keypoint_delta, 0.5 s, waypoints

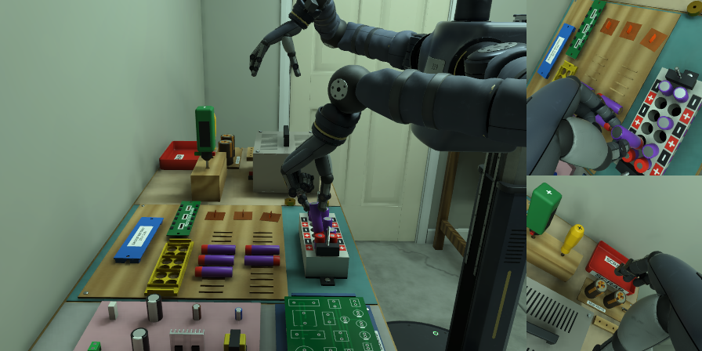R 35 143 1182, 0 100 0, -100 0 6, 96, tips 15 -12 123, 21 106 124, 4 106 125, -13 107 122, -28 104 102. L 94 317 701, 20 98 -10, 84 -22 -49, 5, tips 14 -33 125, 15 -62 126, 7 -44 68, -10 -41 60, -21 -41 54. Base. Camera 430, 0 35 94, 100 -1 0

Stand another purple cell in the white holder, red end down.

R500500500 L498510500494503505503500500t500495499i501505499m500500500r500500500l501500500 B500500500
